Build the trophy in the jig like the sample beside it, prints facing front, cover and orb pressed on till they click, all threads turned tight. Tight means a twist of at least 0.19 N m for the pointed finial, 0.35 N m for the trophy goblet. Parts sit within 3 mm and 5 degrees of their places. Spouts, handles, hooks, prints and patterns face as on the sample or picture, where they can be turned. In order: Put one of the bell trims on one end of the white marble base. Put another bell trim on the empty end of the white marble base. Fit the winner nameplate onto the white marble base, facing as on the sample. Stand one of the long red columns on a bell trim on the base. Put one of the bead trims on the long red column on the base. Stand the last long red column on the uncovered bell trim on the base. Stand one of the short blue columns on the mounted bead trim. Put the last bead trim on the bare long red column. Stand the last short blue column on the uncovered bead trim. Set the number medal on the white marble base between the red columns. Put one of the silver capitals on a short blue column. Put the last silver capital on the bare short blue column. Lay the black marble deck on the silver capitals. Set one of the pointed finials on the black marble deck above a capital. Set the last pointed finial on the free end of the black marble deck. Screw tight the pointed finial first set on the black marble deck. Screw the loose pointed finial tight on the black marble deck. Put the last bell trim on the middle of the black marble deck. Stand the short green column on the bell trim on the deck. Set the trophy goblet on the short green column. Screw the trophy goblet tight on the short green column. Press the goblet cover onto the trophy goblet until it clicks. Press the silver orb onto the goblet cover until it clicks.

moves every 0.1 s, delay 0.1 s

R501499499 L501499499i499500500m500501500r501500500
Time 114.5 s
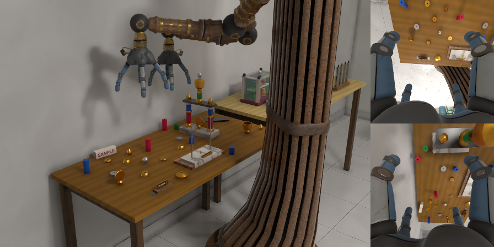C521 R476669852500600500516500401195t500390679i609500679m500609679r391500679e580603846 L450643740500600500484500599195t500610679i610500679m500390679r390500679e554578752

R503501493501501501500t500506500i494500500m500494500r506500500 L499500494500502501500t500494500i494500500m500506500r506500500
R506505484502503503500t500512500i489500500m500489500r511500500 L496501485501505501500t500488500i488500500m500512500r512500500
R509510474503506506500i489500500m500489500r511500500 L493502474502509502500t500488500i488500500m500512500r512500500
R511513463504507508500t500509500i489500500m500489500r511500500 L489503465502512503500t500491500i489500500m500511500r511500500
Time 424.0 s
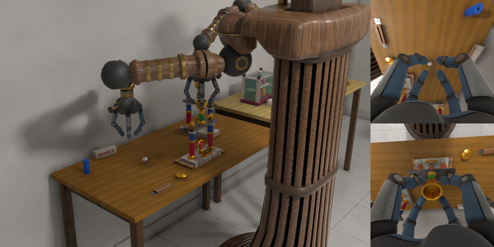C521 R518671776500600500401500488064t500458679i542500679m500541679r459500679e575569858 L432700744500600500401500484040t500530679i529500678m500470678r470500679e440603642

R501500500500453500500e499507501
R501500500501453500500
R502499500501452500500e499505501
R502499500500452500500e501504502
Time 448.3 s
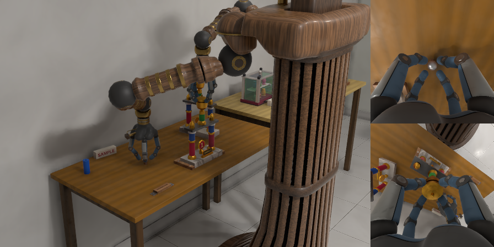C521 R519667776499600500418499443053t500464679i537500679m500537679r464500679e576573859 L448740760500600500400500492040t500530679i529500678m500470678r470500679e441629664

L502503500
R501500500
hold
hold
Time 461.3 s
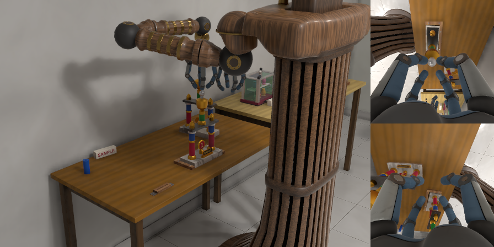C521 R559675846500600500524500403064t500458679i543500679m500542679r457500679e659588869 L517650774499600499400499492038t500528679i529500679m500471679r472500678e442578703

L465497470500502500500e488505451
L461503467500503500500e489509445
L461505468500503500500e492511445
L462508469500503500500e496512447
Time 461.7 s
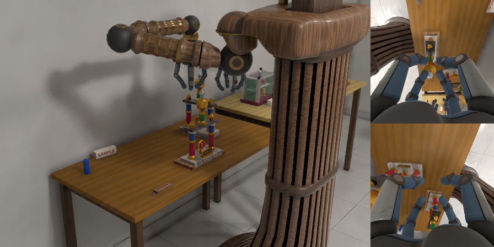C521 R559675845500600500524500403064t500458679i543500679m500542679r457500679e659588869 L503648763500600499400500496037t500528679i529500679m500472679r472500678e438579682

L462509469500503500500e499514447
L461511468500503501500e502514447
L461512468500503501500e505513449
L462513469500503500500e508513453
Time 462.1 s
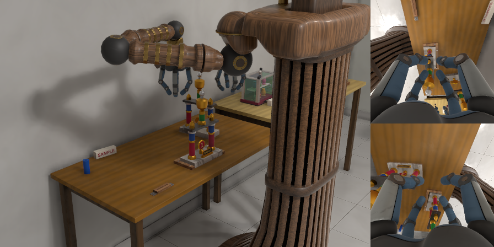C521 R559675846500600500524500403064t500458679i543500679m500542679r457500679e660588869 L486653749500600500400500501037t500528679i529500679m500472679r472500678e438585656

L463515470500503500500e510513456
L464517470500503501500e511515458
L464519471500503501500e512515461
L467521473500503501500e512515467
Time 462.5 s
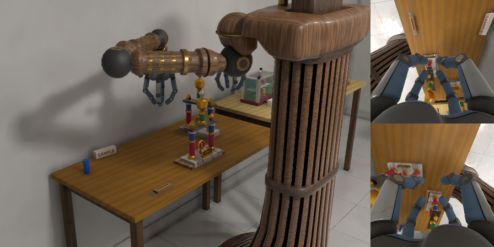C521 R559675845500600500524500403064t500458679i543500679m500542679r457500679e660588869 L469660736501600500400501506037t500528679i529500679m500472679r472500678e442592635

L472523476e511514473
L480522483500502501500
L488521490
L494515495
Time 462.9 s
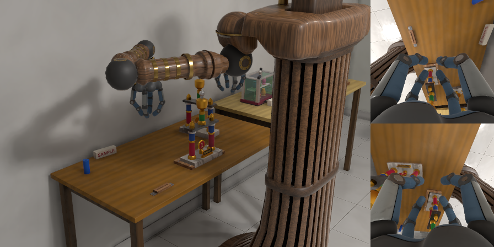C521 R559675845500600500524500403064t500458679i543500679m500542679r457500679e659588869 L457670725501600500401501510037t500528679i529500679m500472679r472500678e448598621

L499509497
L501504499
hold
hold
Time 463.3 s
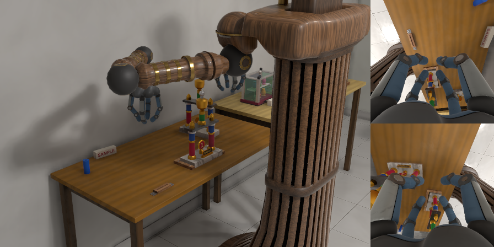C521 R559675845500600500524500403064t500458679i543500679m500542679r457500679e659588869 L455675724500600500401500510037t500528679i529500679m500472679r472500678e449601620

hold
hold
hold
L501499500
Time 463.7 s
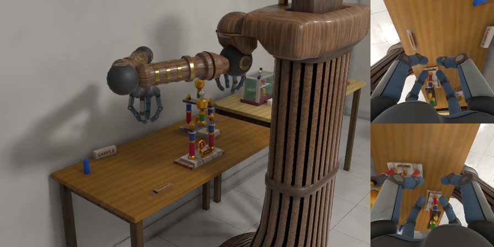C521 R559675845500600500524500403064t500458679i543500679m500542679r457500679e659588869 L455675724500600500401500510037t500528679i529500679m500472679r472500678e449601620

hold
hold
hold
hold
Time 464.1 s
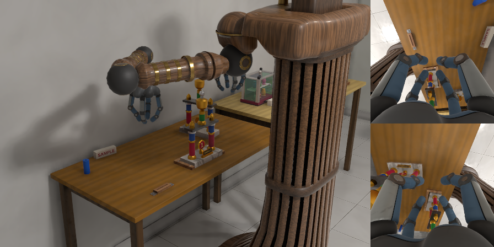C521 R559675845500600500524500403064t500458679i543500679m500542679r457500679e659588869 L455674724500600500401500510037t500528679i529500679m500472679r472500678e449601620

done
